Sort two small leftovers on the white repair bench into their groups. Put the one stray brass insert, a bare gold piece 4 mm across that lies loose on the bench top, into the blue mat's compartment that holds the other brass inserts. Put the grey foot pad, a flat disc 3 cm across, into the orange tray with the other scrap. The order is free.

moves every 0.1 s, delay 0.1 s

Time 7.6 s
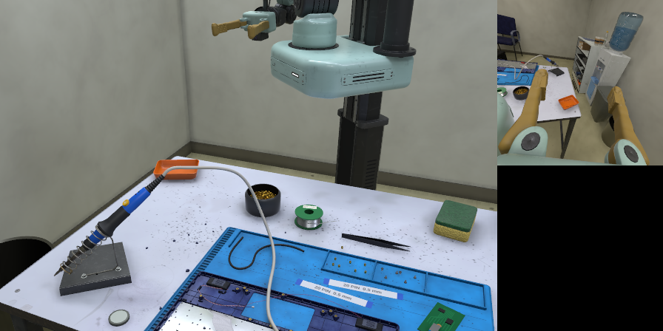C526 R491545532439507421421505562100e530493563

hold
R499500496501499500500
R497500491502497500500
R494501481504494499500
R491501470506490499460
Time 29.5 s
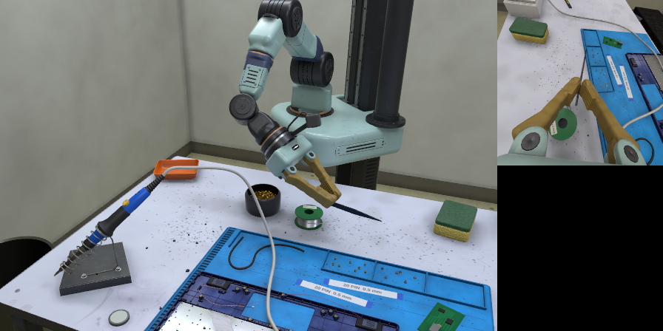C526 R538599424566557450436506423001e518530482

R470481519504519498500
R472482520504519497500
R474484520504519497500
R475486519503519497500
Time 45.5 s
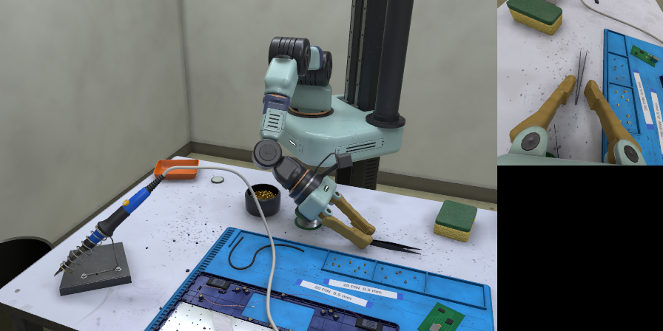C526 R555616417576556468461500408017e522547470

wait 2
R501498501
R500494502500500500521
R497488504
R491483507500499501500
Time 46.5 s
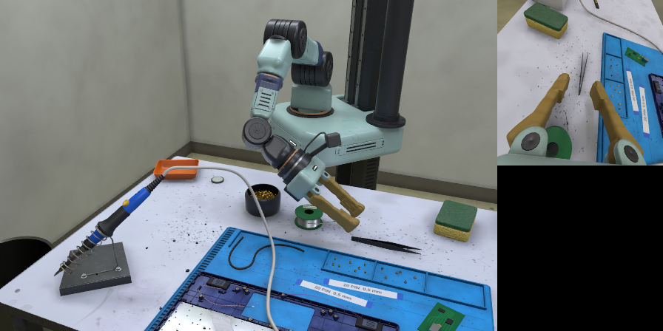C526 R548608423575558468462498408038e519538475

R462489535503500504500
R462491537504500504500
R462492538504500504500
R462494537504499504500
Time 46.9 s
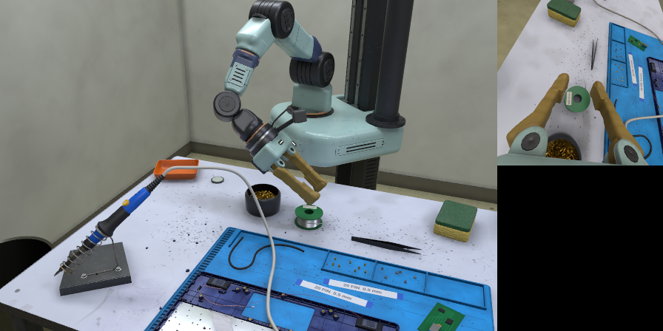C526 R532603437571563470461499408038e513531485

R461497537504499505500
R461499537503499505500
R461501537503500506500
R460503537503500508500
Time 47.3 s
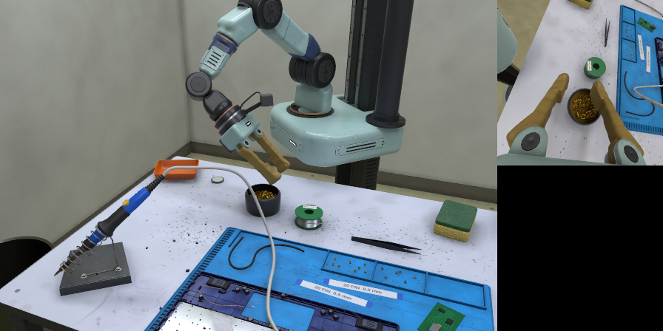C526 R515601453567569472462500408038e507528494

R460505537504500509500
R460507536504500510500
R462509533504500510500
R465511530505500510500
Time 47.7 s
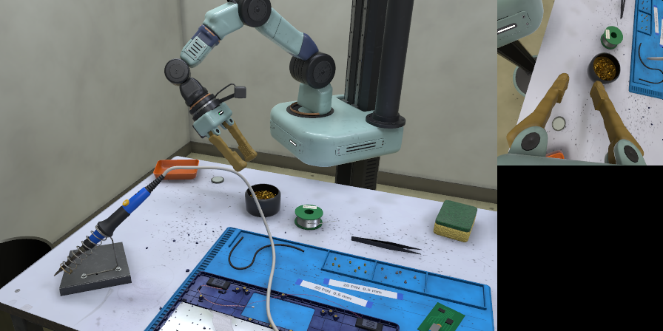C526 R498602468558577474461499408038e502528501

R473513522504500508500
R481514514503499506500
R490512507
R496509503
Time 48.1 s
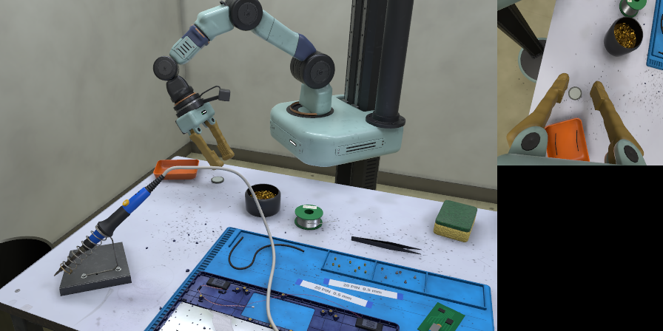C526 R487607478549584478461499408038e498531505

hold
hold
hold
R499504499
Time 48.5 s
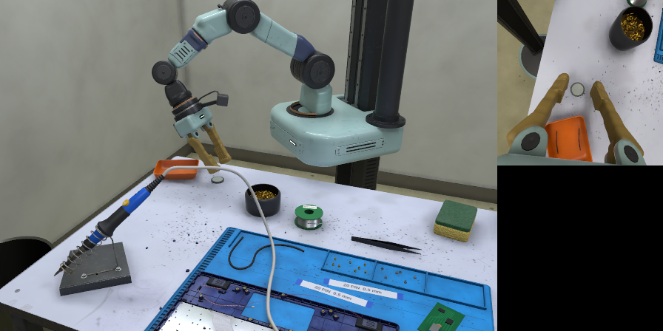C526 R486610479549585479461500408038e498532505

R499507499
R499511499
R498513499
R498513499
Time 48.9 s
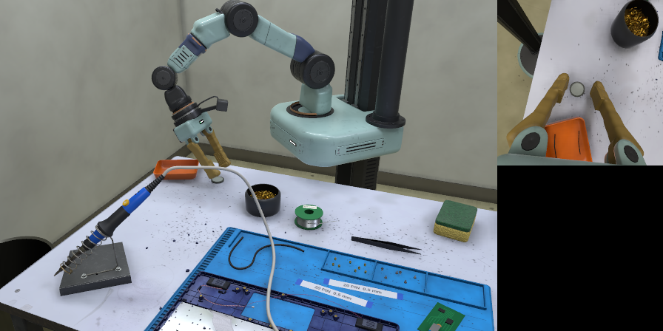C526 R485613478549585479461500408038e496533504

R499511499
R500507500
R500504500
hold
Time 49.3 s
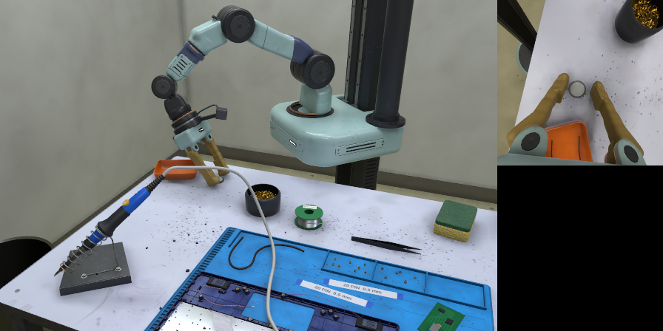C526 R485617478549585479461500408038e495536504

hold
R500501501
R501501503
R503501507
R505500510
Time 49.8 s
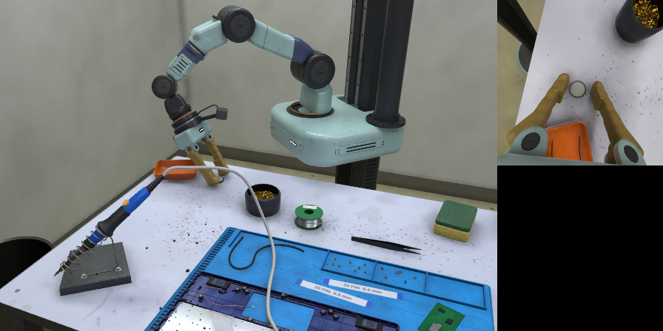C526 R485617478549585479461500408037e495536504

R506500513
R506501514
R506501513
R506501513
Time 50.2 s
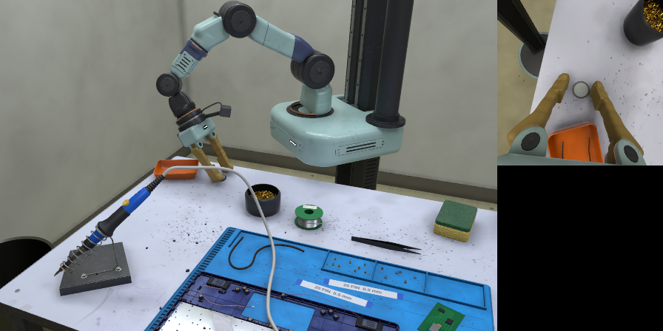C526 R487617483548585479461499408037e496534506

R506501514
R506501513
R505501511
R503501508
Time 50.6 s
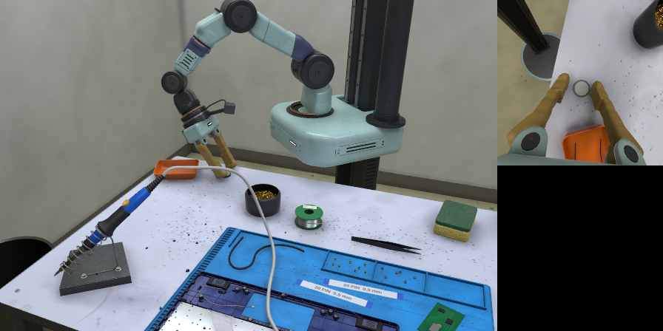C526 R489617487548585479461499408037e496532509

hold
hold
hold
R503501506
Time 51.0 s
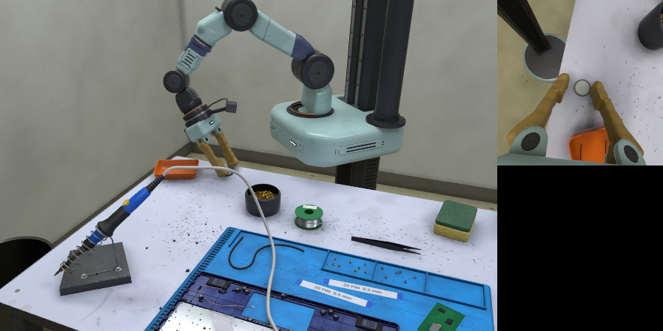C526 R490617489549585479461500408037e497531510

R505500509
R506501512
R507501513
R508501513
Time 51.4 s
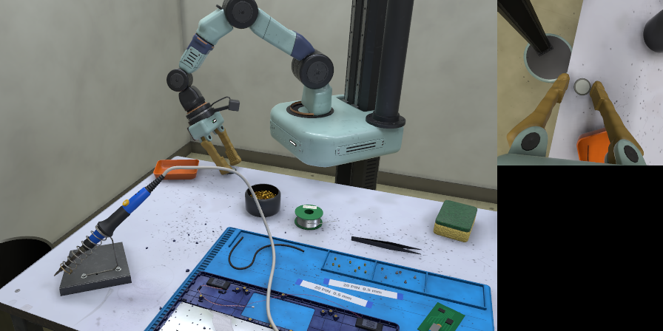C526 R491617493548585479461499408039e497530511

R508500513
R507500512
R505500509
R503501505
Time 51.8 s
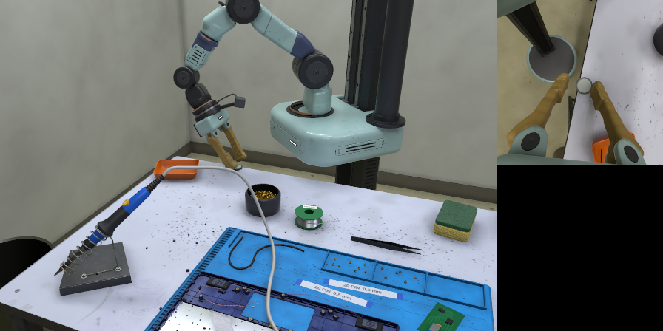C526 R494617498548585479461499408038e499528514

R501501502
hold
hold
hold
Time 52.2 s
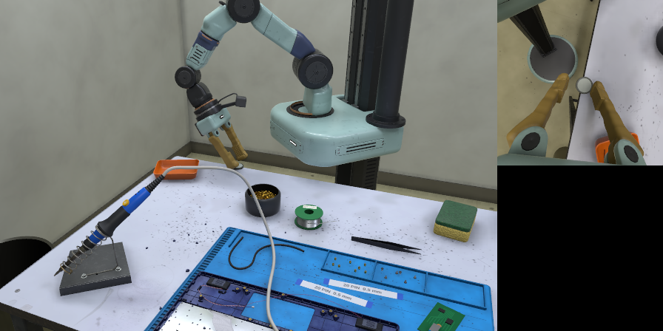C526 R495617499548585479461499408038e499528515

R501500498499500501500
R502501497497500501500
R504501496493500503500
R504502497488500505500
R503503498485501506500
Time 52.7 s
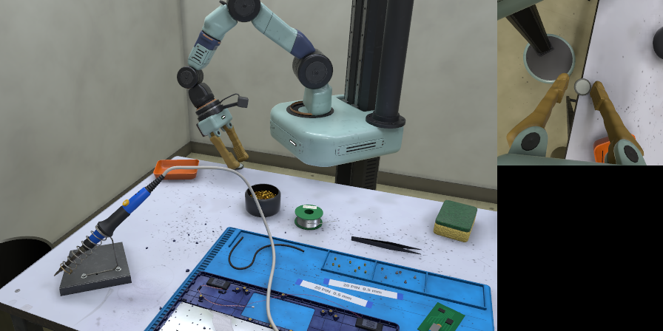C526 R496617498547585475461494408038e499527515

R501504499484500507500
R500504499484500507500
R500504498484500507500
R499502497486500506500
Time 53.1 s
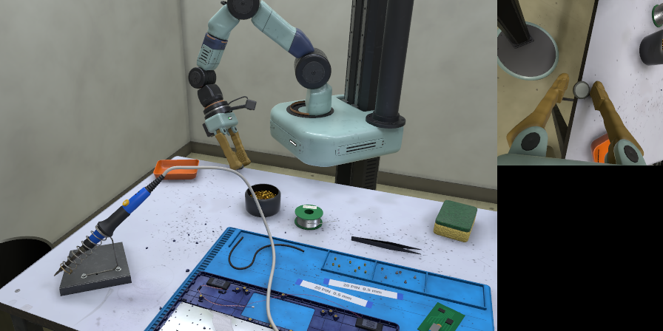C526 R497619497538581455463469413038e499527522

R498501496490500505500
R498499495494500503500
R498498495
R499499496
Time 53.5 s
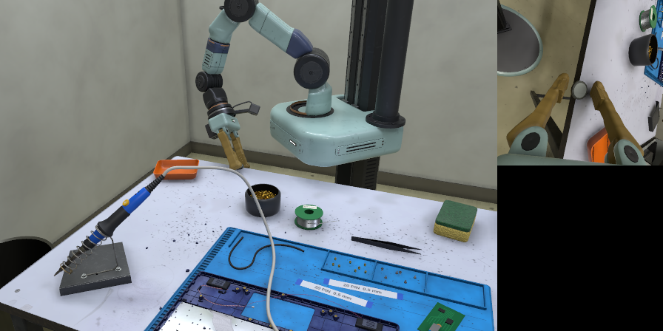C526 R496619495533575442465453419038e498529526

hold
hold
R500500501500500500481
hold
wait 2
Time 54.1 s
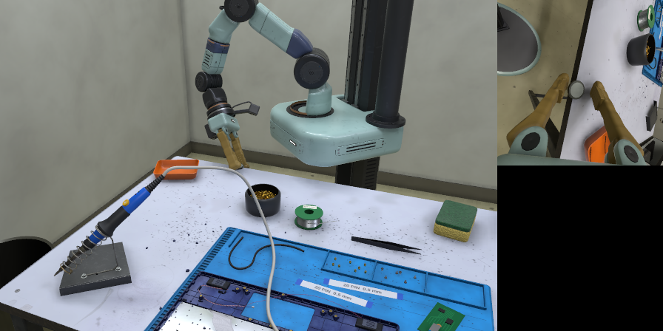C526 R496619494533575442465453419038e498529525

hold
hold
R500500500501500499500
R500500500503500498500
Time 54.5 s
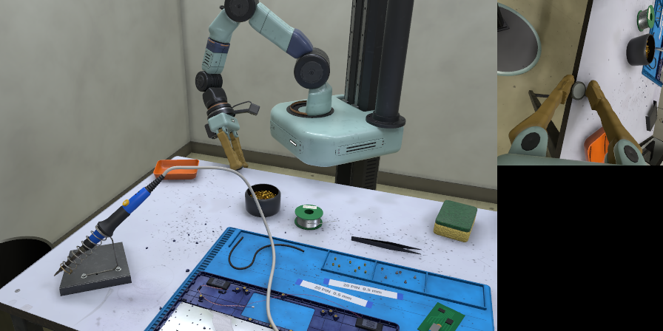C526 R496619495532575442465453419022e498529525

R500500500506500498500
R500499500510500496500
R500498501514500494500
R500498501515500493500
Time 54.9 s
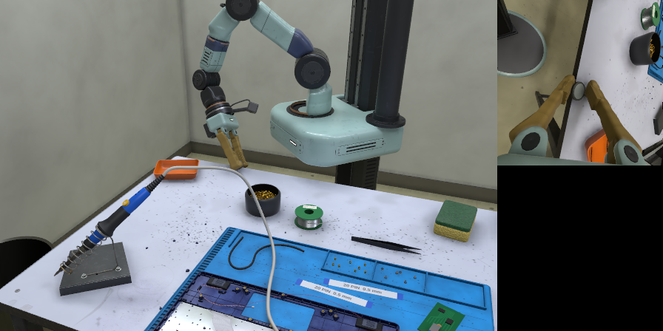C526 R496619495535578449464461415020e499528523

R500498501515500493500
R500498500516500493500
R500498500515500494500
R500498500512500495500
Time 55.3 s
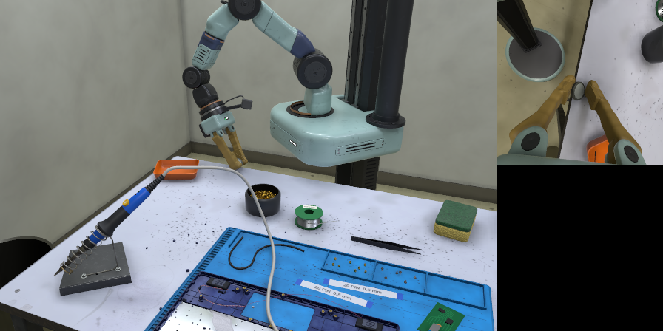C526 R496618495544584468461486409019e500527516

R500499501508500496500
hold
R500500500
hold
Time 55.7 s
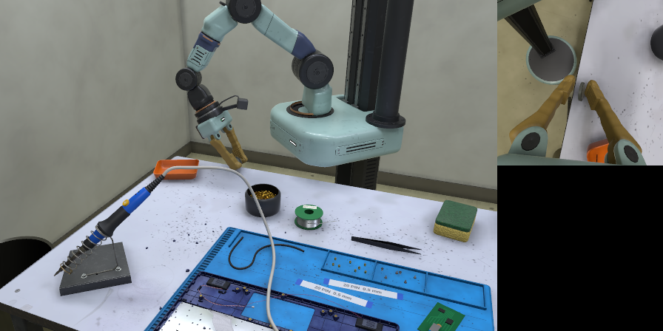C526 R496617495549585479461500408019e499528512

R500500500500500500481
hold
hold
hold
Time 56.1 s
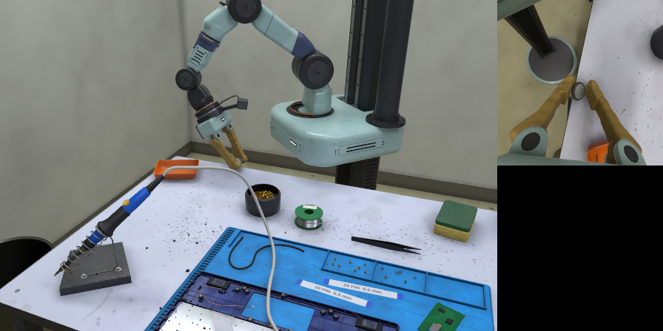C526 R496617495549585479461500408019e499528512

hold
hold
hold
hold
hold
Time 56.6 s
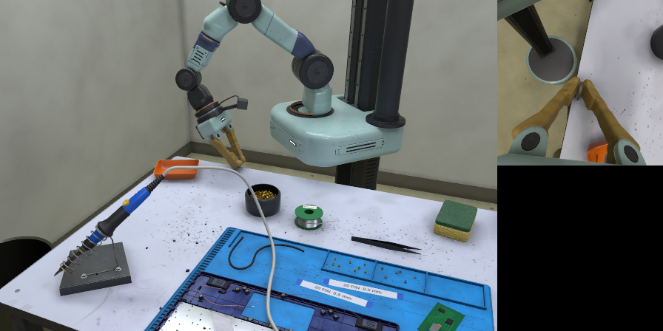C526 R496617495549585479461500408003e499528512

hold
R500497499
R498493497
R494489495500503499500
R490486495500506499500
R482486495501509498500
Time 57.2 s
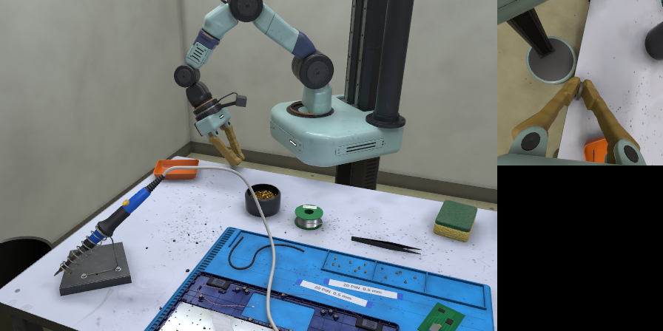C526 R495614494548585479459500409003e500527512

R476487494502513496500
R471490494502516495500
R469491494501518496500
R469492494501519496500
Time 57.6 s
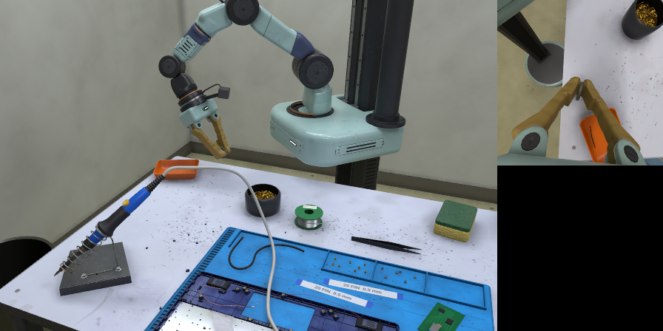C526 R485609491548583472444505417003e497530513

R469493494501519495500
R469496494501518495500
R470498494501518496500
R473500494501517497500
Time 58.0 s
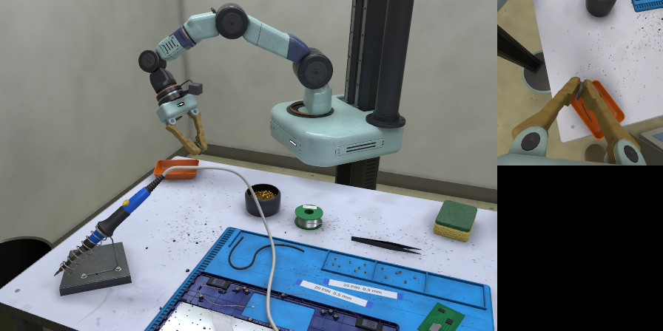C526 R472606489545580461424511435003e492538515

R477502495501515497500
R484503496501512497500
R490503498501508498500
R495501499
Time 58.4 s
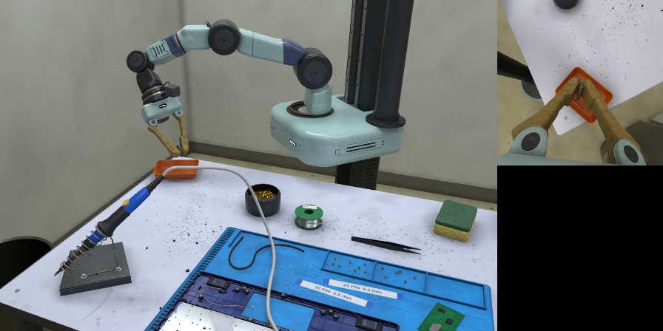C526 R462606487540579453413517454003e488546516

hold
hold
R500504500
R500508501
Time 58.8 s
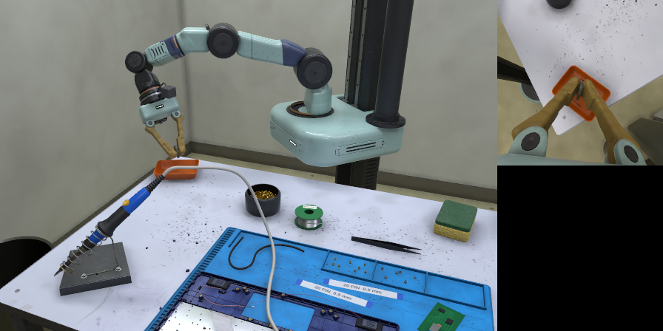C526 R461607486539579453412518456003e487547517

R500512501
R499514501
R499514500
R500512500
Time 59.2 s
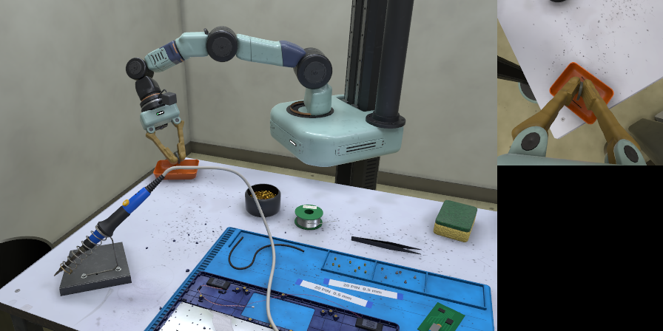C526 R461611487540579452412518456003e486550517

R500509500
R500505500500500501516
R500502500
hold
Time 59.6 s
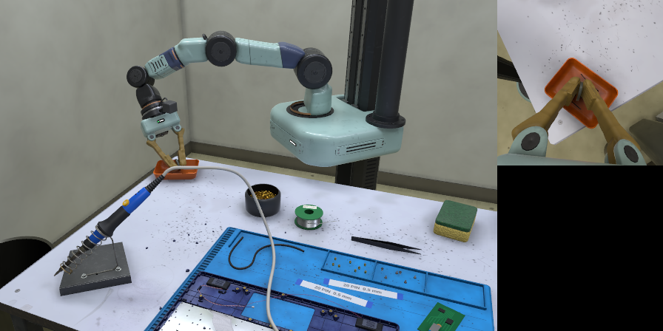C526 R461615487539579452412517456003e486552517

hold
hold
hold
hold
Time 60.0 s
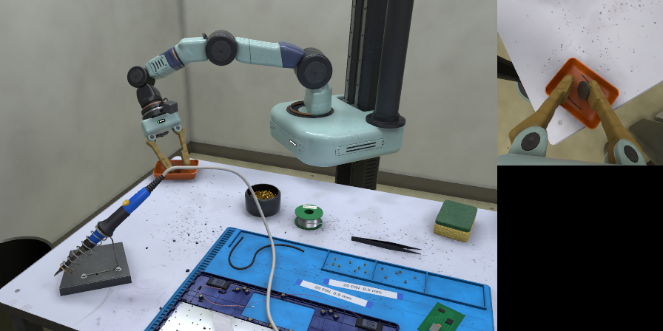C526 R461615487539579452412517456022e486552517

hold
R500497500
R500493500500500500511
R500488500
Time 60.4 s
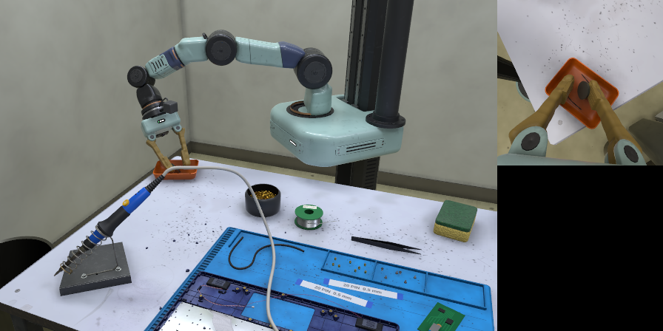C526 R461615487539579453412517456022e486551517

R501482501500500500537
R503474501
R506468502500500499540
R509463503500500499540
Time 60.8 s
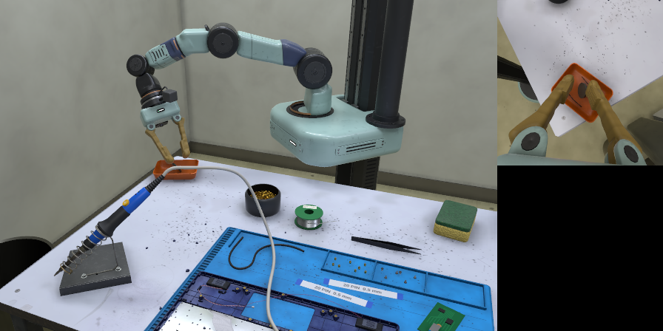C526 R461607487538579453412517456028e488546517

R510463504500500500519
R508471503
R506481502
R503491501
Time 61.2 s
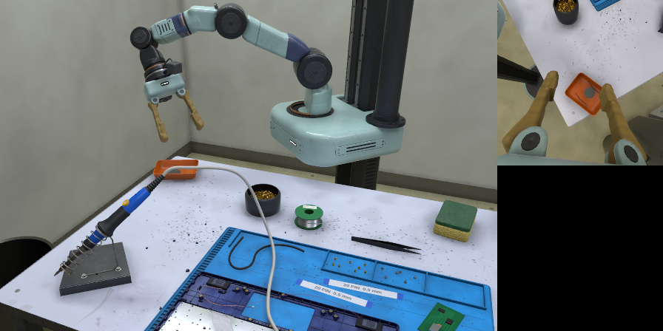C526 R465593488538580453411517457070e492536517

hold
hold
hold
hold
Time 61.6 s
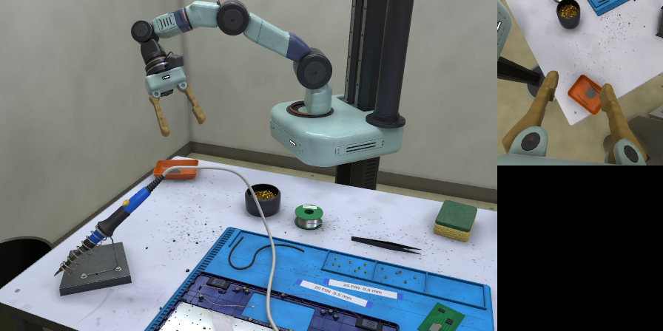C526 R466590488539579453412517456070e493535518

hold
hold
hold
hold
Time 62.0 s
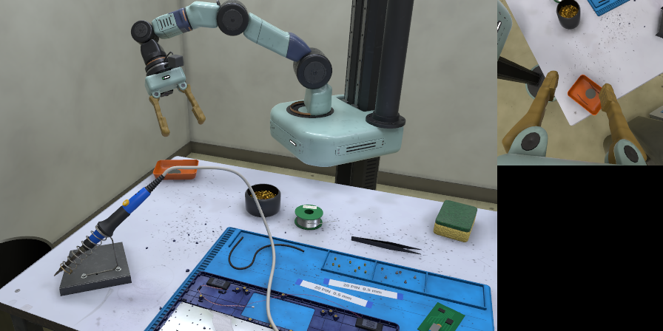C526 R466590488539579453412517456070e493535518

hold
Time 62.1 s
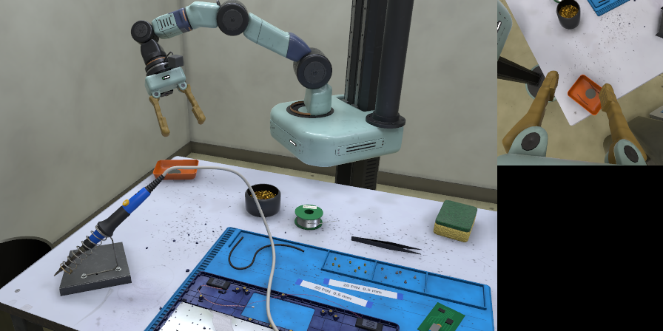C526 R466590488539579453412517456070e493535518

hold
hold
hold
hold
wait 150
done
